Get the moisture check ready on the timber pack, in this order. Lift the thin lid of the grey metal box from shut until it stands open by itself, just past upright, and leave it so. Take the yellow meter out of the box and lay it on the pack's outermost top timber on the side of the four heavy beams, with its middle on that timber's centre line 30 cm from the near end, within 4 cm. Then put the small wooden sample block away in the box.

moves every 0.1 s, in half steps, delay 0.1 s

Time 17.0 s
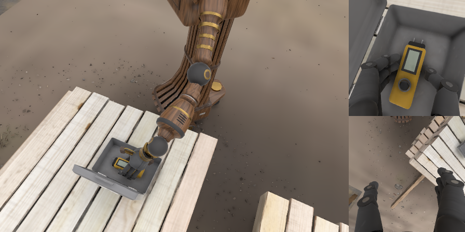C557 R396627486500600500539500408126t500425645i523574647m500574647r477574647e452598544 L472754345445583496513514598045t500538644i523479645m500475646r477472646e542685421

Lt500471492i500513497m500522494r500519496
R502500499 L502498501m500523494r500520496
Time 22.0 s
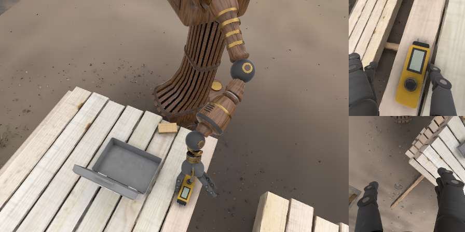C557 R397627486500600500539500408126t500425645i523574647m500574647r477574647e453597544 L541755323503583444402514515111t500555651i523401632m500426647r477399631e585675420

R498478499e501472502 L482484503501502502500t500538485e493488504
R498464499e500464500 L483466505t500540484e497468503
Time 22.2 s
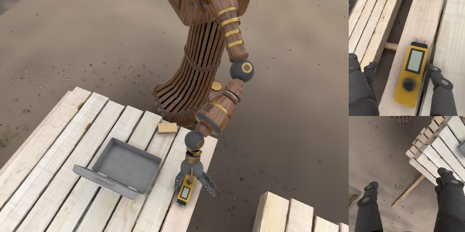C557 R397625486500600500539500408126t500425645i523574647m500574647r477574647e452597544 L539754323502583444402513516120t500564649i523398630m500426647r477398629e584675420

R498454499e495472497 L501450502t500509496e506450498
R502446499e497466497 L507442502t500493504e509442495
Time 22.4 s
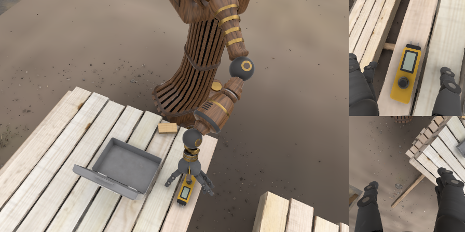C557 R396621486500600500539500408126t500425645i523574647m500574647r477574647e452593545 L537750323502583445402513516126t500588638i523398630m500426647r477398629e583672420

R506446498e501456498 L509448502t500488506e508444498
R505450496e502454499 L506452500t500491505e504450499
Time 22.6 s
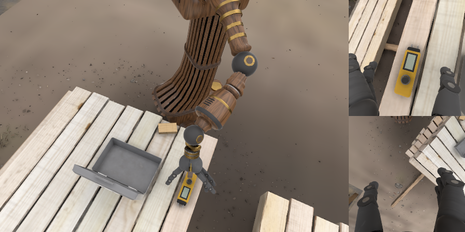C557 R396615487500600500539500408126t500425645i523574647m500574647r477574647e452589544 L538743323502583444402513516126t500583641i523398630m500426647r477398629e584665420

R501454496e502456499 L504456499e502454499
R498456499e500454500 L500456500e500456500
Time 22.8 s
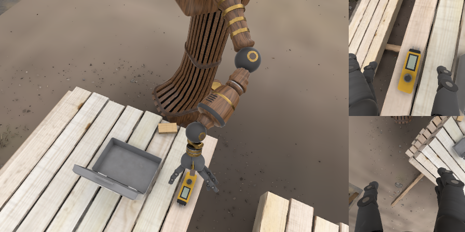C557 R397608486499600499539500408126t500425645i523574647m500574647r477574647e452582544 L539737323502583445402513516126t500577644i523398630m500426646r477398629e585657420

R496456501e500456500 L498456501e500458500
R499452502e500456500 L499454502e500458500
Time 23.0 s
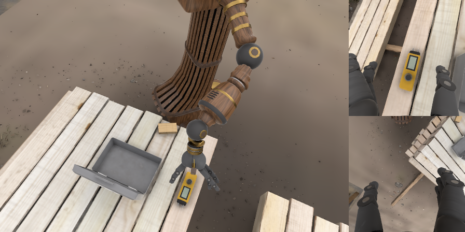C557 R396605486500600500539500408126t500425645i523574647m500574647r477574647e452579544 L539734323502583445402513516126t500576645i523398630m500426646r477398629e585655420

R501452502e501454502 L499454502e500458500
R501460502e498458501 L498460501e497464503
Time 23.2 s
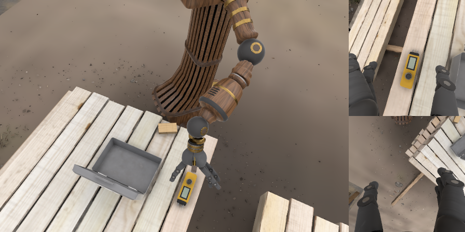C557 R396600486500600500539500408126t500425645i523574647m500574647r477574647e452574544 L539729323502583445402513516126t500576645i523398630m500426646r477398629e585650420

R500474500e502458501 L500474500e493476504
R498488499e504474501 L500488500
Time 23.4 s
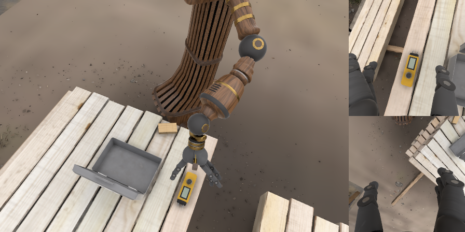C557 R397596486500600500539500408126t500425645i523574647m500574647r477574647e452569544 L539725323502583445402513516126t500576645i523398630m500426646r477398629e585646420

Re502492501
R500500500
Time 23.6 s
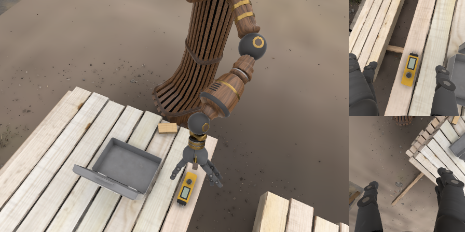C557 R396595486500600500539500408126t500425645i523574647m500574647r477574647e452566544 L538724323502583445402513516126t500576645i523398630m500426646r477398629e584644420

hold
hold
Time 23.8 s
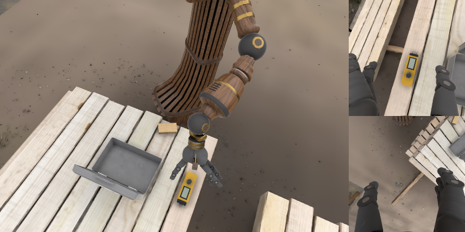C557 R396595486500600500539500408126t500425645i523574647m500574647r477574647e452566544 L538724323502583445402513516126t500576645i523398630m500426646r477398629e584644420

L499500511500506500500t500496500m500504500
L495504524502514499500t500488500m500512500
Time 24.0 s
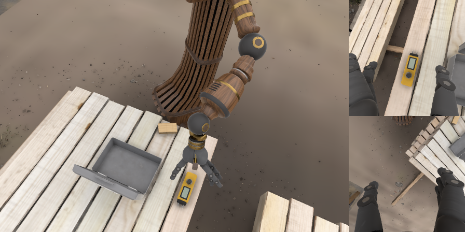C557 R396595486500600500539500408126t500425645i523574647m500574647r477574647e452566544 L538724324501583445402513517126t500576645i523398630m500426647r477398629e584644420

L492508538502522499500m500512500
L489510549502530499500t500491499m500511500
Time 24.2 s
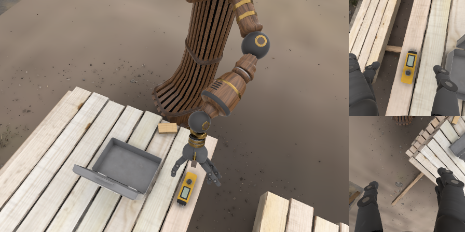C557 R396595486500600500539500408126t500425645i523574647m500574647r477574647e452566544 L537725327498584445404513523116t500568646i523398630m500434647r477398629e586642420

L487514558504534499500t500493499m500511500
L488514560504536501500t500493500m500511500
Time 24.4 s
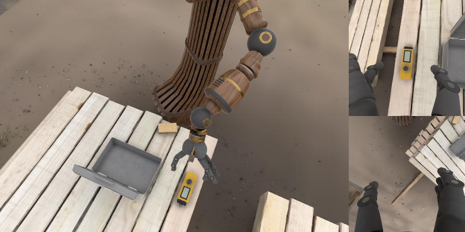C557 R396595486500600500539500408126t500425645i523574647m500574647r477574647e452566544 L536726332492584446407513535105t500563645i523398630m500441647r477398629e590638420

L486514560504536501500t500493500m500511500
L486514560506536498500t500493500m500504500
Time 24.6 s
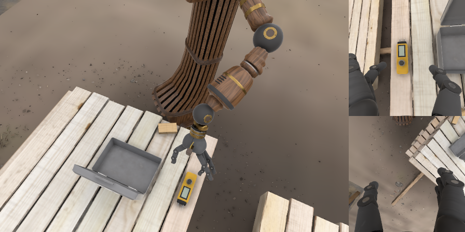C557 R396595486500600500539500408126t500425645i523574647m500574647r477574647e452565544 L535728339485585449413513547094t500559645i523398630m500448647r477398629e593633419

L487516562506538498500t500492500m500504500
L487516562506538500500t500492500m500504500
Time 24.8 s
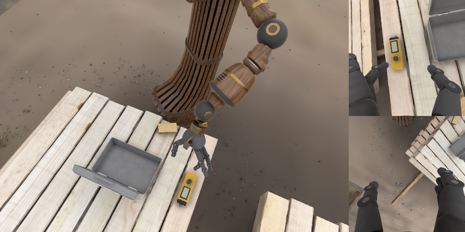C557 R396595486500600500539500408126t500425645i523574647m500574647r477574647e452565544 L533730346479586453420513559087t500556645i523398630m500451647r477398629e595627418

L487514562504536501500t500496500m500501500
R501498502 L486514560504536501500t500495500i500502501m500513499r500502502
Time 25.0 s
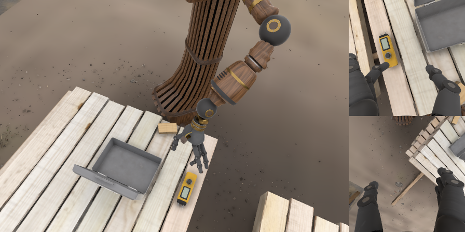C557 R396595486500600500539500408126t500425645i523574647m500574647r477574647e453565544 L531732353472586458429511570081t500551646i523398630m500453647r477398629e595623417

L487516562504538501500t500500499i500500499m500502500r500499500e488472487
L485516565502536501500t500497500i500499499e491480492
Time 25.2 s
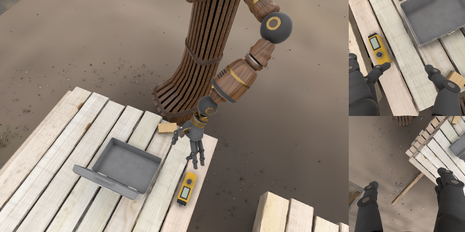C557 R396595486500600500539500408126t500425645i523574647m500574647r477574647e452565544 L529734359467587463440510579074t500550645i523399631m500459647r477398630e594619416

L484518567501534502500m500501500e505498503
L484518567499532504500t500497500m500498500e520516513
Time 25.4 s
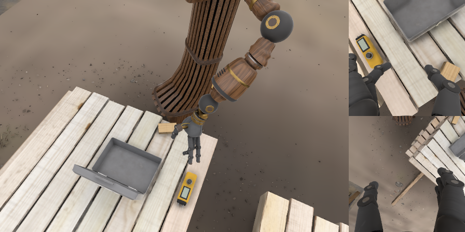C557 R396595486500600500539500408126t500425645i523574647m500574647r477574647e452567544 L527736367462587469451510587075t500549645i523398629m500457647r477397629e593617415

L486520568500530506500m500498500e529528521
Re502492501 L486520568498528509500e533538528
